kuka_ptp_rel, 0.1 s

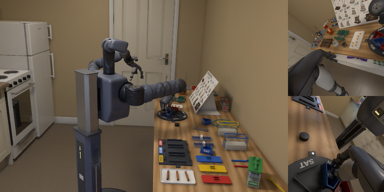R joints 94 12 -109 62 129 -106 -135, 498 -93 43, -6 -3 -100, -100 -7 6, 0, tips 15 39 124, 24 53 126, 7 53 125, -10 43 56, -22 42 51. L joints 98 55 -66 126 77 -99 66, 460 200 254, 0 0 -100, -100 0 0, 96, tips 15 12 123, 23 -106 124, 6 -106 125, -10 -40 66, -21 -39 60. Torso joints 650. Base. Camera -924 -1321 744, 66 69 -29, 72 -69 3

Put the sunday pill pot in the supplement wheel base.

R: PTP_REL {A1 0.02, A2 0.05, A3 0.01, A4 0.08, A5 0.00, A6 0.03, A7 0.03}
R: SET_thumb({thumb_x 0.0, thumb_y -2.8, thumb_z 0.6})
R: SET_index({index_x 0.7, index_y 2.1, index_z 0.5})
R: SET_middle({middle_x 0.2, middle_y 2.1, middle_z 0.6})
